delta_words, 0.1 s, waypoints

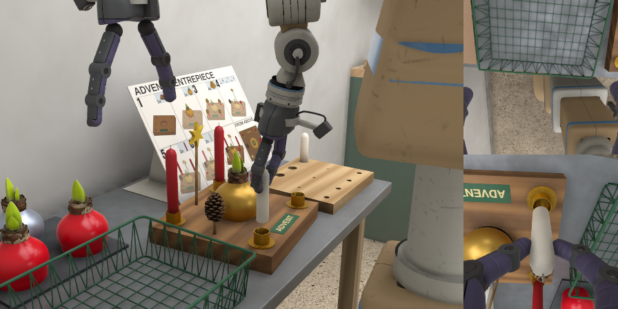R 55 308 789, -19 98 9, -46 0 -89, 16, tips 0 -16 146, 0 17 146. L -120 127 600, 0 100 0, 46 0 89, 126, tips 0 75 146, 0 -74 147. Base. Camera 464, 0 31 95, 100 0 0

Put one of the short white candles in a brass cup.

R down 20 close 15t500513494i500480492 L right 0 tipaway 0 B500500500
